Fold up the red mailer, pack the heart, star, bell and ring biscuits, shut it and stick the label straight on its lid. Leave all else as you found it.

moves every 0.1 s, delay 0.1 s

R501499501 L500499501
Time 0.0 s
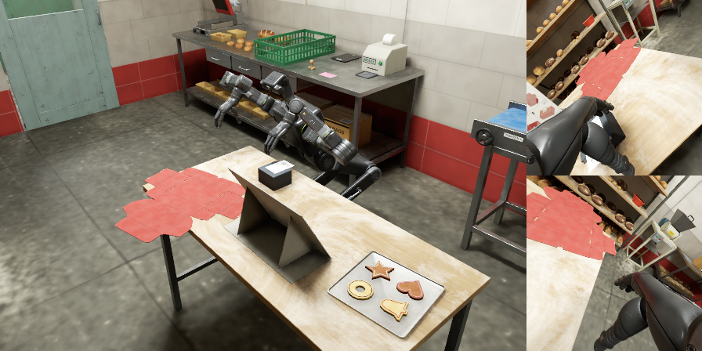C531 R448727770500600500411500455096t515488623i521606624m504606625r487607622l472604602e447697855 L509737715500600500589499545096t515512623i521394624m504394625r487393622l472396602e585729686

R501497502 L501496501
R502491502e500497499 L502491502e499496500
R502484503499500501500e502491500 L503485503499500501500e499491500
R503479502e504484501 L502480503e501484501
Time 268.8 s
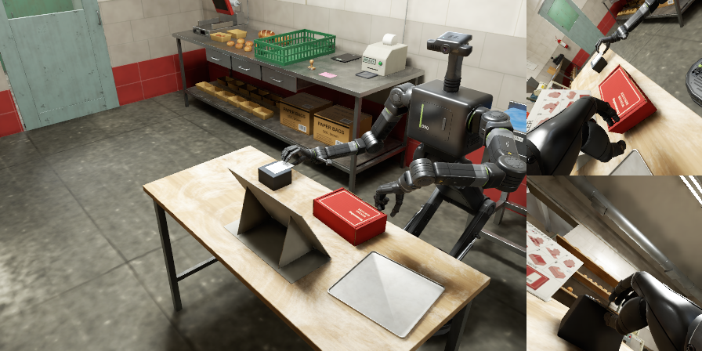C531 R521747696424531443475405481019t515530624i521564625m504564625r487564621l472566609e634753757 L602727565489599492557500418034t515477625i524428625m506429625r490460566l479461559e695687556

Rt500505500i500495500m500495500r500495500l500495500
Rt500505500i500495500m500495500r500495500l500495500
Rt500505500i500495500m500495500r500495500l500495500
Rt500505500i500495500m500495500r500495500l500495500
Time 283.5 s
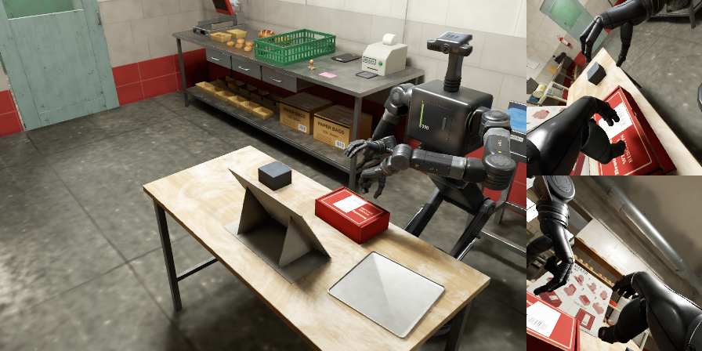C531 R587720644427548452460413473070t515505625i521589626m504589626r488590622l473589609e633757743 L598732601488599492561501421034t515478624i523429625m506429625r490460566l479461559e689687558

L534488466
L534488465e539492491
L527491473e531492494
L514494486e514497498
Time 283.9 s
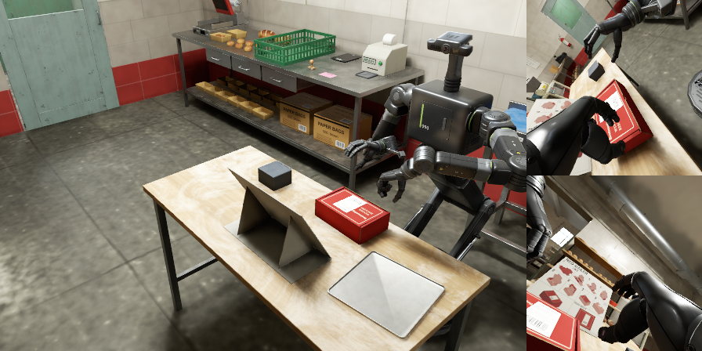C531 R587720644427548452460413473070t515505625i521589626m504589626r488590622l473589609e633757743 L612727586488599492561501421034t515478624i523429625m506429625r490460566l479461559e705686553

hold
hold
hold
hold
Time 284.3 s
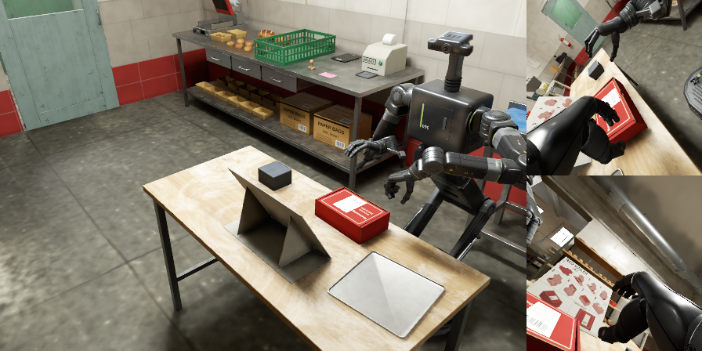C531 R587720644427548452460413473070t515505625i521589626m504589626r488590622l473589609e633757743 L616726582489599492561501421034t515478624i523429625m506429625r490460566l479461559e709685553

hold
hold
hold
hold
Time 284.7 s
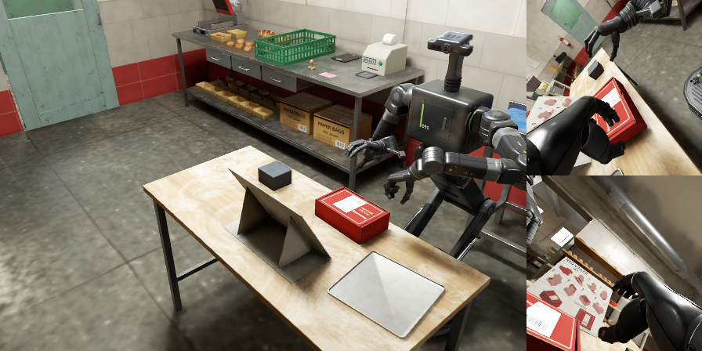C531 R587720644427548452460413473070t515505625i521589626m504589626r488590622l473589609e633757743 L616726582489599492561501421034t515478624i523429625m506429625r490460566l479461559e709685553

hold
hold
hold
hold
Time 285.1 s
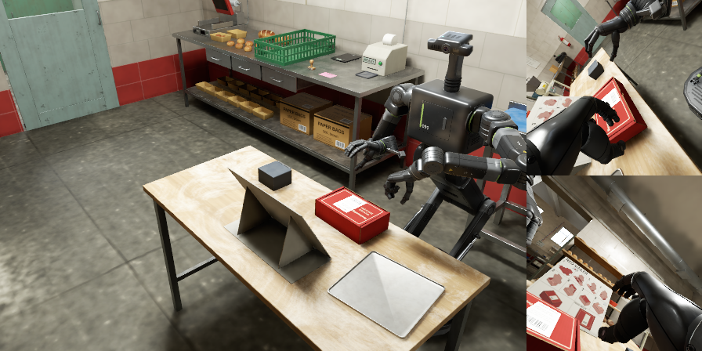C531 R587720644427548452460413473070t515505625i521589626m504589626r488590622l473589609e633757743 L616726582489599492561501421034t515478624i523429625m506429625r490460566l479461559e709685553

done
